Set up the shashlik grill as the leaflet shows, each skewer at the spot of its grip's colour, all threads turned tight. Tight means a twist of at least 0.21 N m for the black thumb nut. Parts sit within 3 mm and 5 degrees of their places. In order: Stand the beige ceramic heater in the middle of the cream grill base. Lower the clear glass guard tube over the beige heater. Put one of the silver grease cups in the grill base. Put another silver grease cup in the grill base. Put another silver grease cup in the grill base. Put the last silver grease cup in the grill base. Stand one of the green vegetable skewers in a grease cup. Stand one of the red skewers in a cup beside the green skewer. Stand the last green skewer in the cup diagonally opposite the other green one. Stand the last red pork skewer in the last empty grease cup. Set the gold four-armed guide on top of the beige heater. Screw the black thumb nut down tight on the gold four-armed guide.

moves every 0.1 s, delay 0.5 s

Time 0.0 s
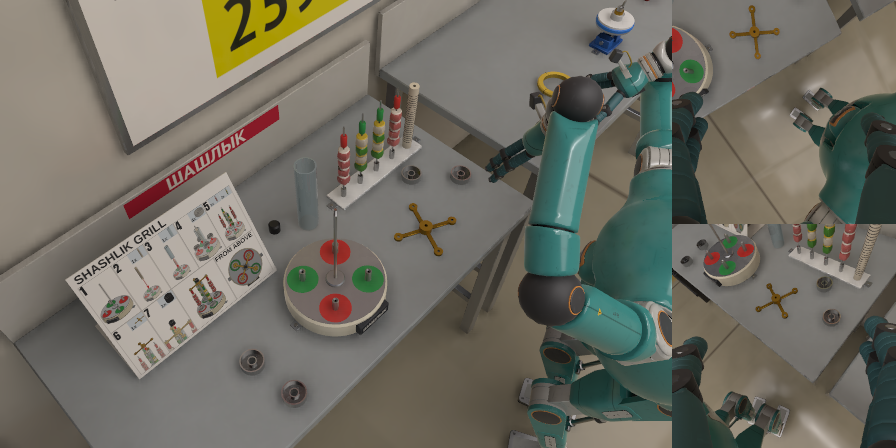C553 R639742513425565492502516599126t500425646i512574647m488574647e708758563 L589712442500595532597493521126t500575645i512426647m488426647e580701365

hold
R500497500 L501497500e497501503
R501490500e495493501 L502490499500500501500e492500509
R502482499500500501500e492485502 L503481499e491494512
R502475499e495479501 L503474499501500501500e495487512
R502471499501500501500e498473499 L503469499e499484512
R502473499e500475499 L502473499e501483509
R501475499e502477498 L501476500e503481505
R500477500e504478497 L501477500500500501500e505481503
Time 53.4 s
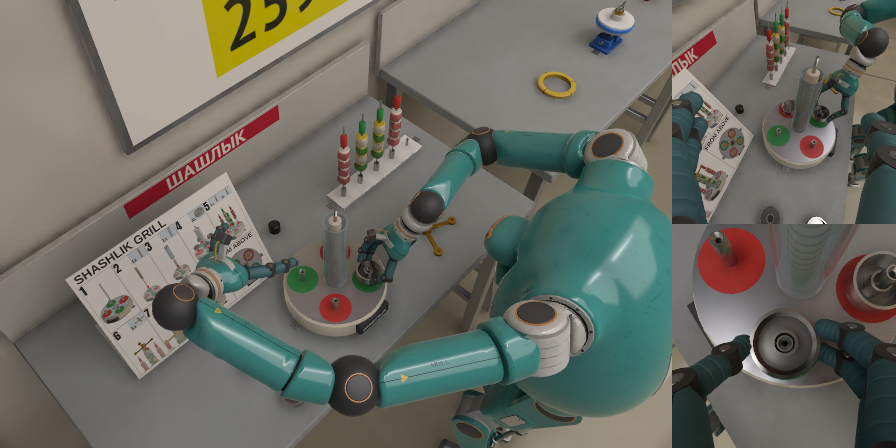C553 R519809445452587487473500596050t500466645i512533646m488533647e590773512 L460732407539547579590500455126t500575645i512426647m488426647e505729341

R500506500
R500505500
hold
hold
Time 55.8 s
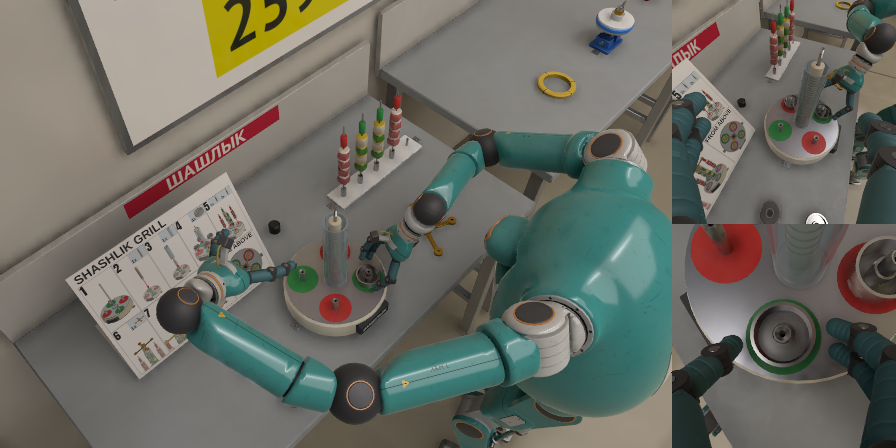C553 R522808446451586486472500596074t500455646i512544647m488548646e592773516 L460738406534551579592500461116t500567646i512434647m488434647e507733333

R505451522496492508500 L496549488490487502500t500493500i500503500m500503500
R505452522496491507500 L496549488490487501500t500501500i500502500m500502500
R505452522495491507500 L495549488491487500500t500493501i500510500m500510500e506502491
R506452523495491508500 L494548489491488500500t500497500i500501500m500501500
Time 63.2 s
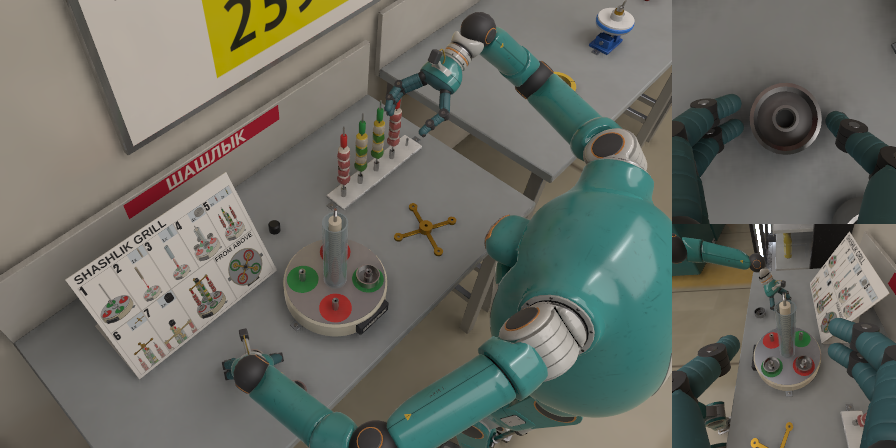C553 R535721482438547437429500570074t500454646i512544647m488546646e619746542 L450828393486587548596500527067t500543645i512459647m488458647e515755323

Lt500499500i500505500m500505500
Lt500501500i500500499m500505500
Lm500505500
Li500499500m500505500
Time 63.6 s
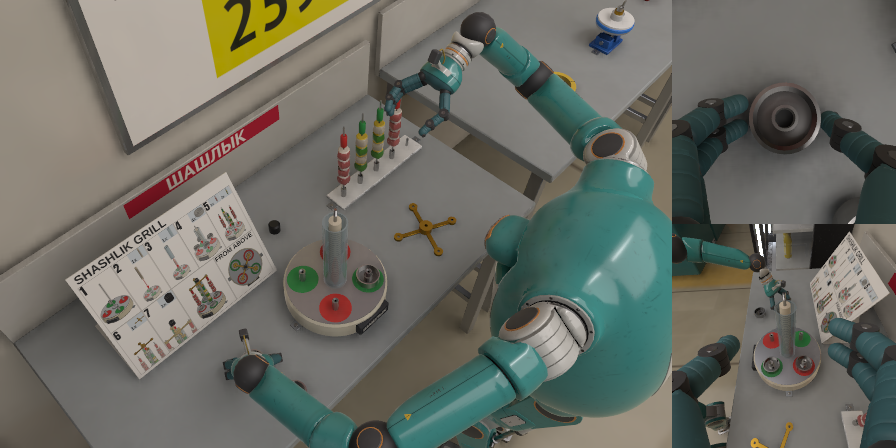C553 R535721482438547437429500570074t500454646i512544647m488546646e619746542 L450828393486587548596500527056t500537646i512464647m488462647e515755323

Lt500496499i500503500m500502499
Lt500490498i500507499m500505499
Lt500486497i500510498m500509498
Lt500486497i500510498m500510498
Li500511498m500511498
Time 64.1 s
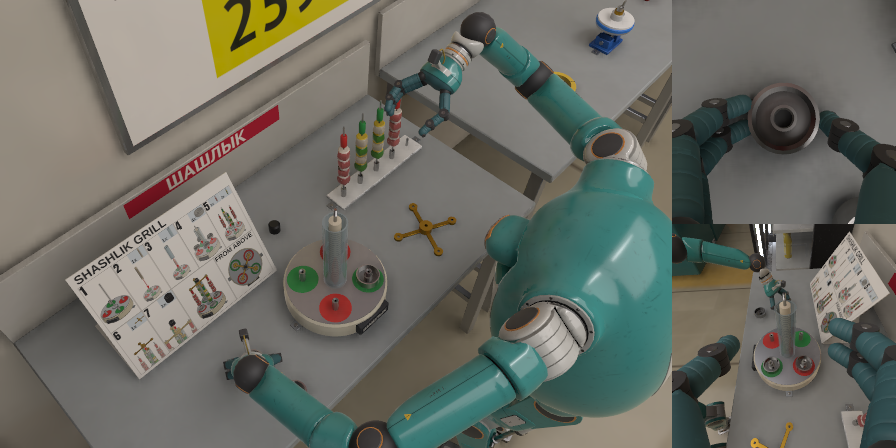C553 R535721482438547437429500570074t500454646i512544647m488546646e619746542 L450828393486587548596500527054t500537646i512466646m488466647e515755323

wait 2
L501488501501503499500
L503475504501506499500
L508465516500511500500
L516464528500515500500
L521466536500518500500
L523470539500519500500
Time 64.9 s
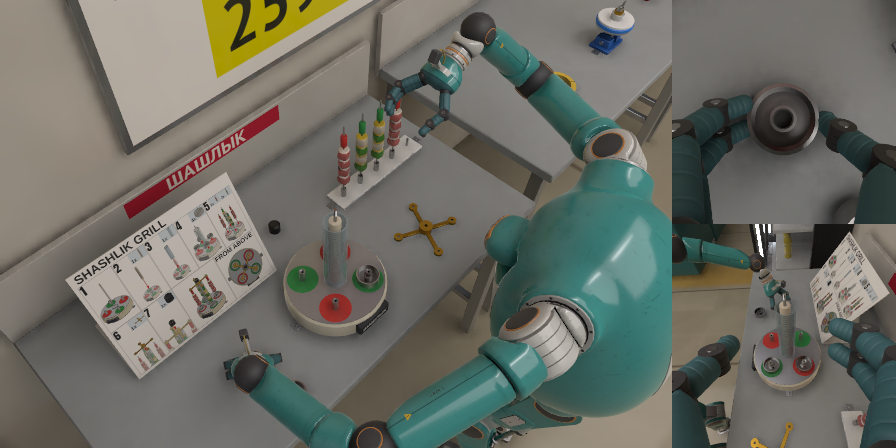C553 R535721482438547437429500570074t500454646i512544647m488546646e619746542 L450828393487587548597500526050t500534645i512467646m488467646e515754323

L525474542500519500500
L525476543500519500500
L525480544500519500500
L524483545501518500500e488498533
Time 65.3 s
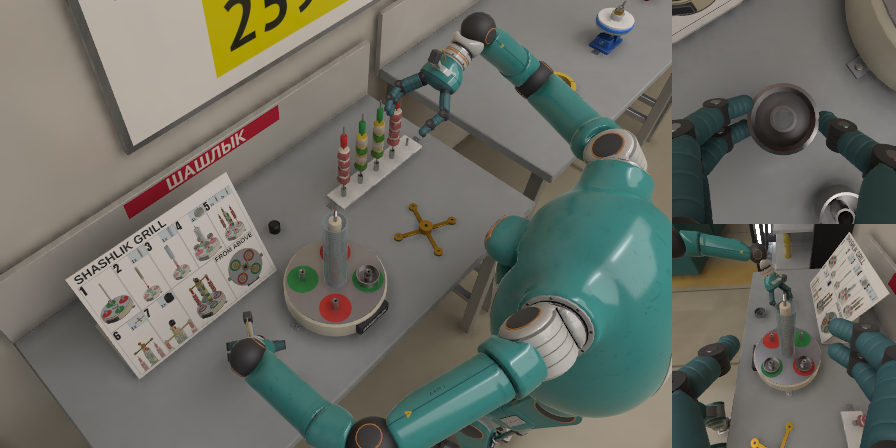C553 R535721482438547437429500570074t500454646i512544647m488546646e619746542 L455814401496586550600500509050t500534645i512467646m488467646e513749325

L523490545501518500500e489500537
L521495544500517500500
L516501536500514500500
L510503524500509500500
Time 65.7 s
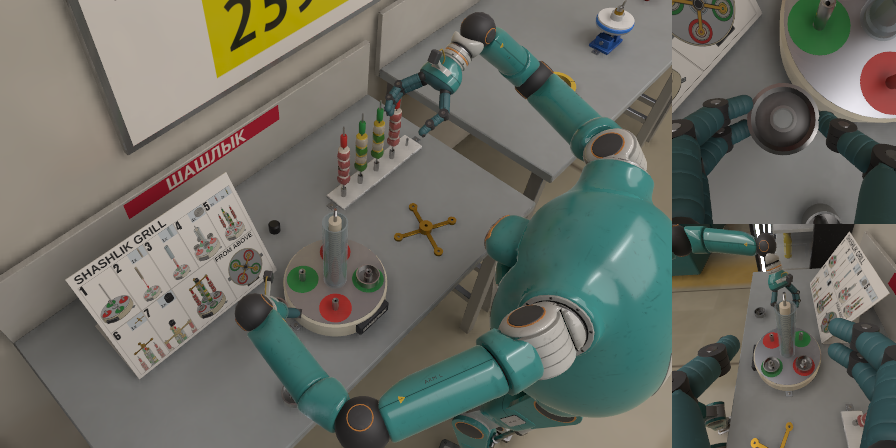C553 R535721482438547437429500570074t500454646i512544647m488546646e619746542 L466803419510587549598500480050t500534645i512467646m488467646e508748336

L505503511500504500500
L501501503
hold
hold
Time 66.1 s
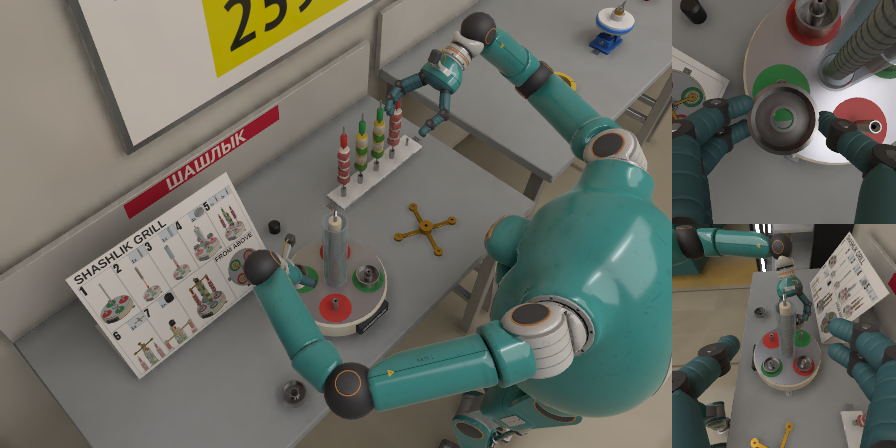C553 R535721482438547437429500570074t500454646i512544647m488546646e619746542 L476799438523586545590500456050t500534645i512467646m488467646e504749352

hold
L500502500
L499504499
L499506499
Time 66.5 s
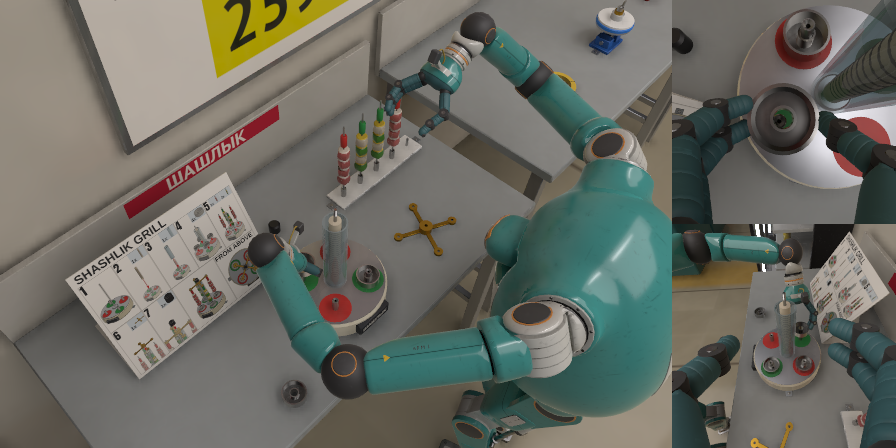C553 R535721482438547437429500570074t500454646i512544647m488546646e619746542 L477800443525586544587500450050t500534645i512467646m488467646e504750355

L499506500
L499506500
L499505500
L499506500
L499506500
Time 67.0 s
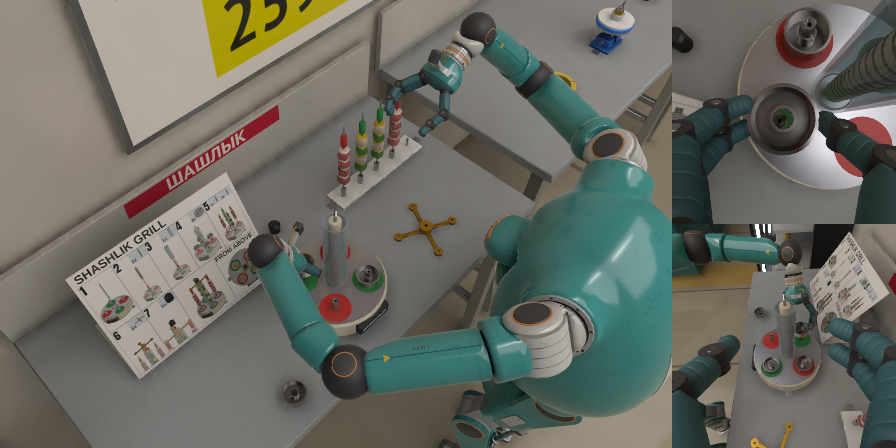C553 R535721482438547437429500570074t500454646i512544647m488546646e619746542 L477801442525586544587500451050t500534645i512467646m488467646e504750355

L500506499
L500505499
L500505500
L500506500
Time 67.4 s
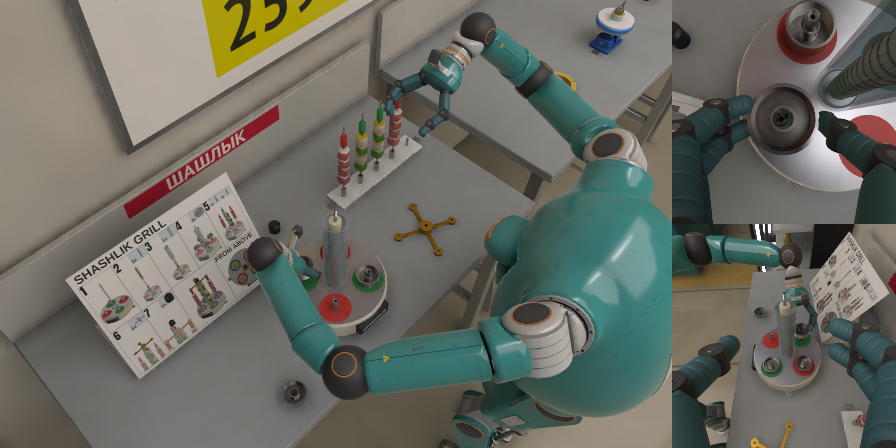C553 R535721482438547437429500570074t500454646i512544647m488546646e619746542 L477804442525586544587500450050t500534645i512467646m488467646e504751355

L500506500
L500505500
L500505500
L500506500
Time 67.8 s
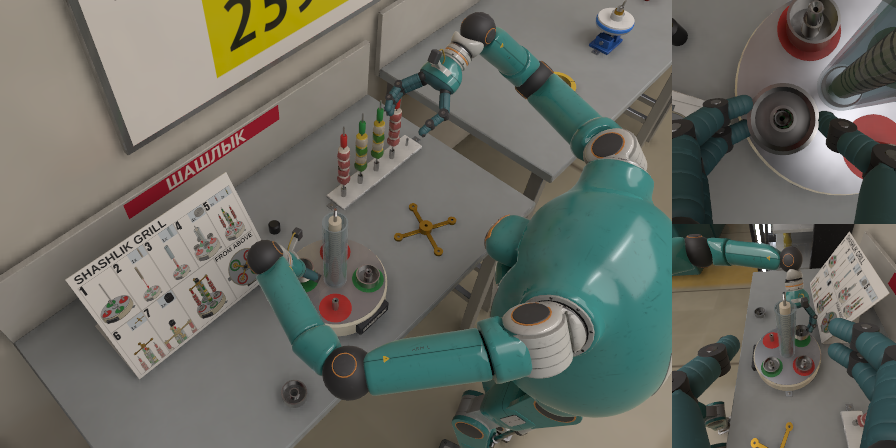C553 R535721482438547437429500570074t500454646i512544647m488546646e619746542 L477806442525586544587500451050t500534645i512467646m488467646e504753356

L501506500
L500505500
L500505500
L500506500
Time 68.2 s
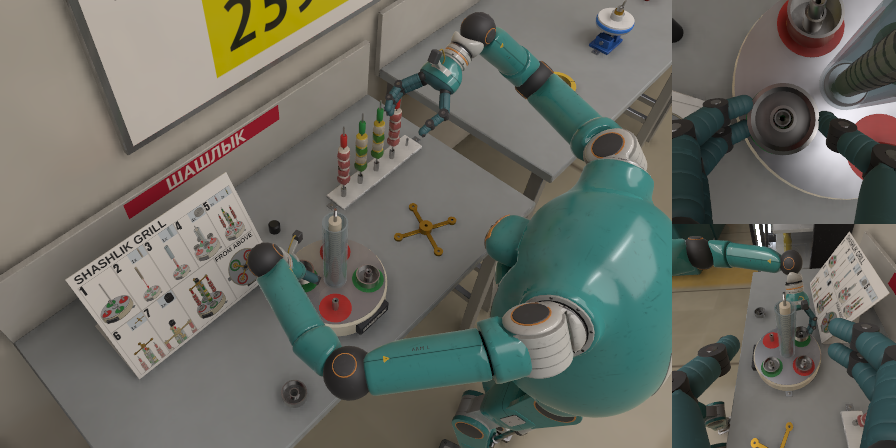C553 R535721482438547437429500570074t500454646i512544647m488546646e619746542 L477809442525586544587500450050t500534645i512467646m488467646e504754356

L500506500
L500505500
hold
hold
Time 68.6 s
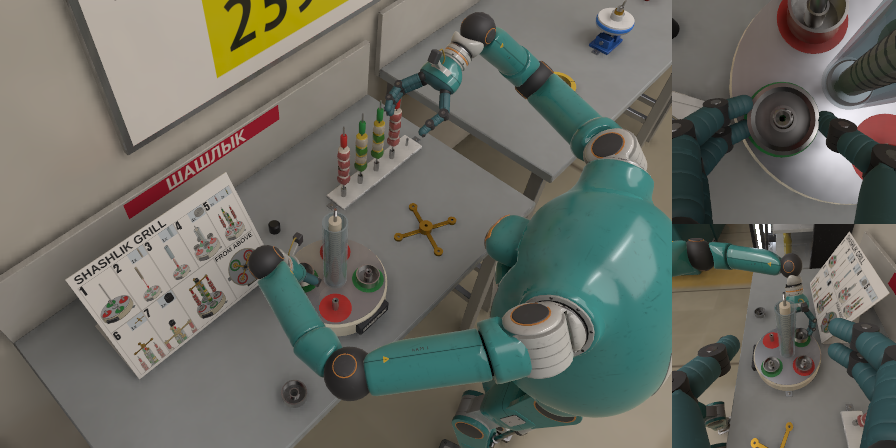C553 R535721482438547437429500570074t500454646i512544647m488546646e619746542 L477811442525586544587500451050t500534645i512467646m488467646e505755356

L500500500
hold
Lt500490499i500508499m500508499
Lt500497500i500503500m500503500
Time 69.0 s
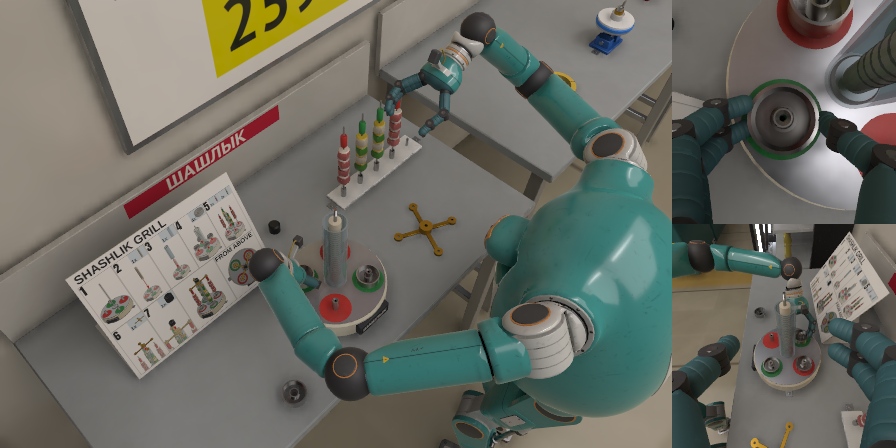C553 R535721482438547437429500570074t500454646i512544647m488546646e619746542 L477814442525586544587500451050t500534645i512467646m488467646e505756357

Lt500501500i500499500m500499500
Lt500502500i500498500m500498500
Lt500503500i500497500m500496500
Lt500504500i500496500m500496500
Lt500505500i500494500m500493500
Lm500493500
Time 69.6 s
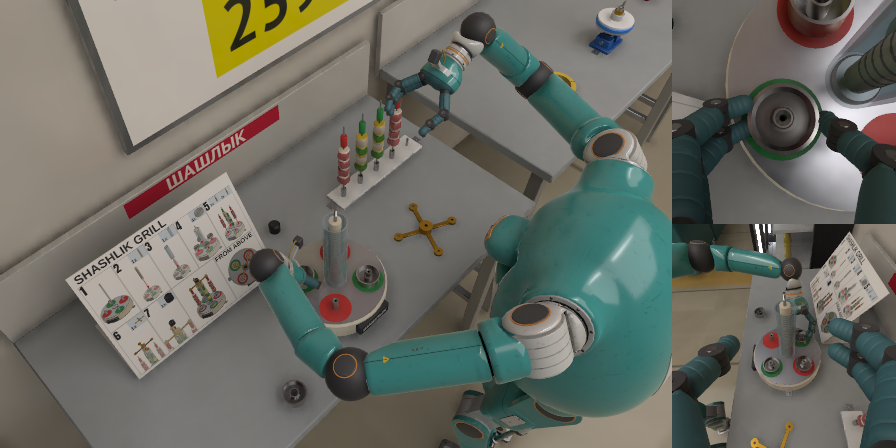C553 R535721482438547437429500570074t500454646i512544647m488546646e619746542 L477814442525586544587500451053t500536645i512466646m488466646e505756356

hold
Lm500496500
Lm500499500
Lm500501500
hold
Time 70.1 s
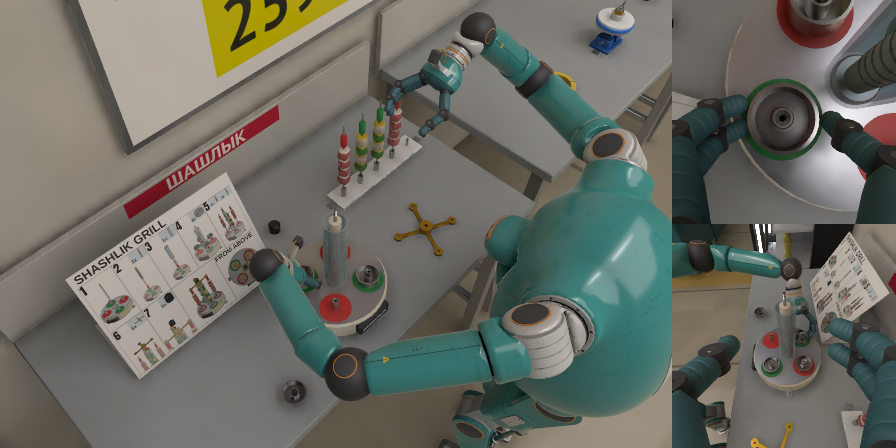C553 R535721482438547437429500570074t500454646i512544647m488546646e619746542 L477814442525586544587500451064t500541645i512460646m488460646e505756356

hold
L497489494t500507500i500493500m500494500
L494478488500499500500
L494473481501493500500
L496477475501487499500i500497500m500498500
L498483469501483499500
L502489466501481499500
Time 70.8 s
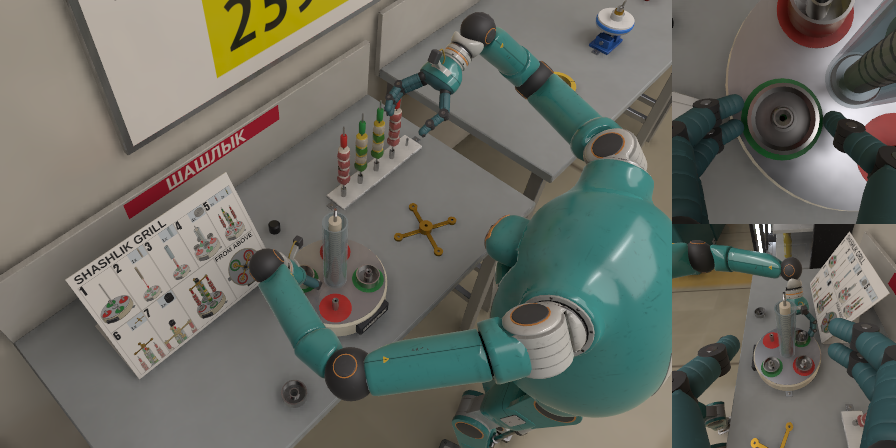C553 R535721482438547437429500570074t500454646i512544647m488546646e619746542 L476812442525586544587500451068t500543645i512458646m488457646e505755356

L505495464501481499500
L505499464501481500500
L506503463500481500500
L508504464500482499500
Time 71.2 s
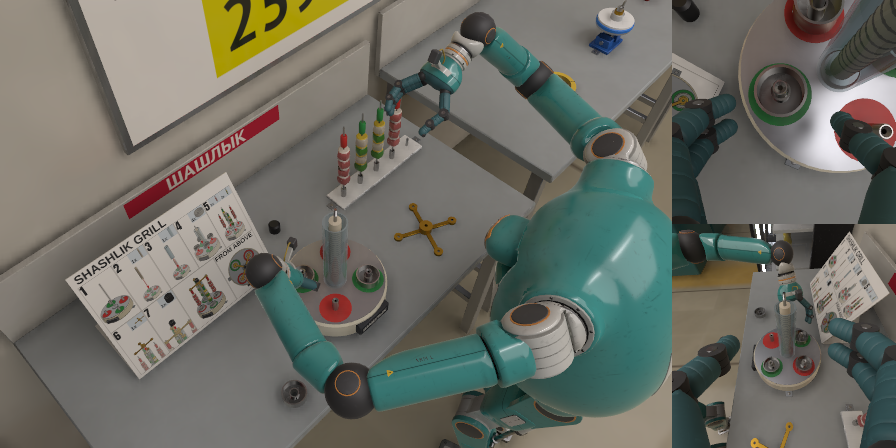C553 R535721482438547437429500570074t500454646i512544647m488546646e619746542 L474802431518586548594500466079t500549645i512452646m488452646e506750342

L508507464501482499500
L508509465501481499500
L508511465500481500500
L508512465499481500500
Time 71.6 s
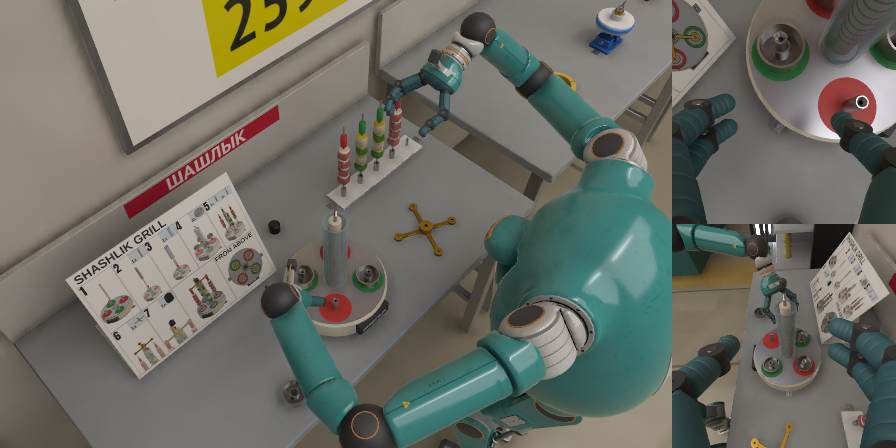C553 R535721482438547437429500570074t500454646i512544647m488546646e619746542 L476801416503585552600500494079t500549645i512452646m488452646e513744322

L507514466499481499500
L506515466499481499500
L505515465499481499500
L503514465500481499500
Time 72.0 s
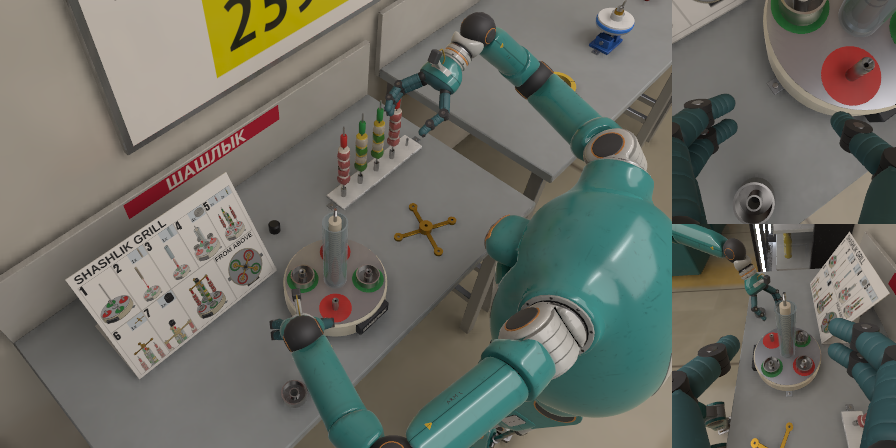C553 R535721482438547437429500570074t500454646i512544647m488546646e619746542 L479805400488585551598500522079t500549645i512452646m488452646e523735309

L500513466499482499500
L498512468499483499500
L497508475499487499500
L497505482499491499500
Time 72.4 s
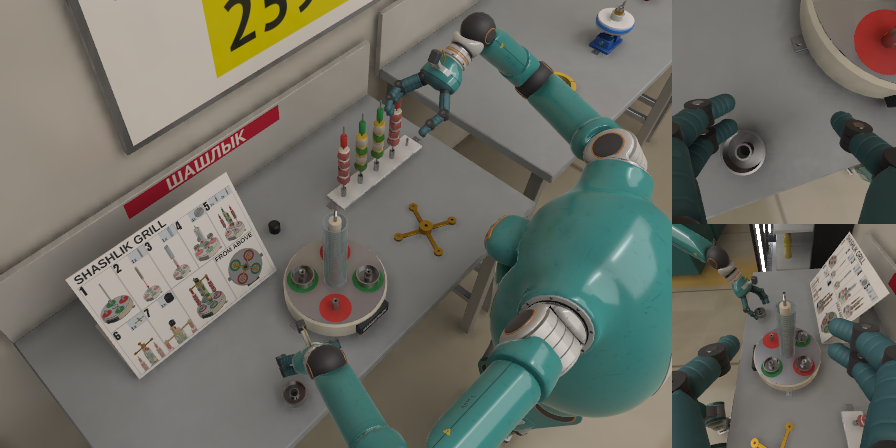C553 R535721482438547437429500570074t500454646i512544647m488546646e619746542 L481811385475586545587500549079t500549645i512452646m488452646e530727302

L497502491500495500500
hold
L500500500
hold
